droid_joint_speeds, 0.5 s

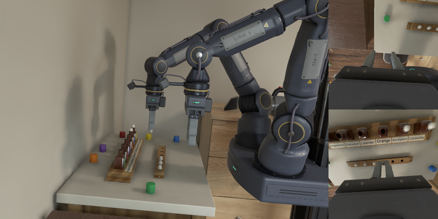R joints -29 42 -6 86 -16 61 34, 487 -28 125, 0 0 -100, 0 -100 0, 11. L joints -21 5 -25 114 -20 61 5, 361 279 172, 0 0 -100, -1 -100 0, 46. Torso joints 495. Base. Camera 434 1077 383, 1 -99 -17, -100 -2 8

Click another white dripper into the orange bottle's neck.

[0.16, 0.32, 0.01, -0.63, 0.03, 0.26, -0.21, 1.00, 0.00, -0.01, 0.00, 0.01, 0.00, 0.00, 0.00, 0.58, 0.000, 0.000, 0.000, 0.000]
